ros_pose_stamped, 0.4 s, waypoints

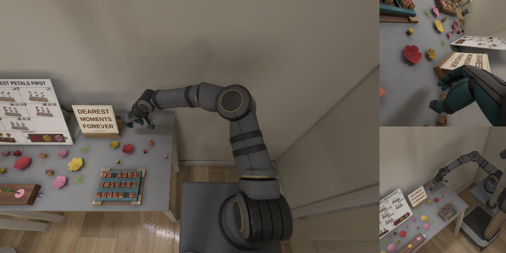R 445 407 74, 25 -4 -97, -10 99 -6, 31, tips 13 18 105, 20 61 105, 6 61 105. Base. Head 1 57. Camera 10 160 738, 54 1 -84, 1 -100 0
pose: {position: {x: 0.4454, y: 0.4067, z: 0.0738}, orientation: {x: -0.051, y: 0.990, z: -0.024, w: 0.127}}
gripper: {position: 0.0309}
thumb: {thumb_x: 0.0126, thumb_y: 0.0176, thumb_z: 0.1047}
index: {index_x: 0.0197, index_y: 0.0612, index_z: 0.1052}
middle: {middle_x: 0.0057, middle_y: 0.0610, middle_z: 0.1050}
base: {forward: 0.0000, left: 0.0000, turn_left: 0.000}
head: {pan: 0.014, tilt: 0.999}

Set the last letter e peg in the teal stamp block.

pose: {position: {x: 0.5271, y: 0.3722, z: 0.0444}, orientation: {x: -0.239, y: 0.956, z: 0.042, w: 0.167}}
gripper: {position: 0.0310}
thumb: {thumb_x: 0.0125, thumb_y: 0.0173, thumb_z: 0.1047}
index: {index_x: 0.0197, index_y: 0.0612, index_z: 0.1051}
middle: {middle_x: 0.0057, middle_y: 0.0609, middle_z: 0.1050}
base: {forward: 0.0001, left: -0.0001, turn_left: 0.000}
